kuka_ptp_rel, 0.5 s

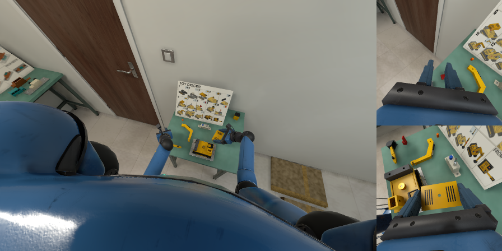R joints 3 9 73 45 -75 93, 527 -86 97, 20 67 -71, 96 -28 1, 87. L joints -4 -21 107 -38 -51 -126, 442 299 137, 63 44 -64, 57 -82 0, 30. Torso joints 805. Base. Camera 94 19 933, 48 13 -87, 27 -96 0

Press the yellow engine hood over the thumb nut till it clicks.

R: PTP_REL {A1 -11.68, A2 -7.33, A3 15.07, A4 -1.27, A5 -5.85, A6 5.33}
R: GRIP(76.8)
L: PTP_REL {A1 0.01, A2 0.05, A3 -0.05, A4 0.02, A5 0.00, A6 -0.03}
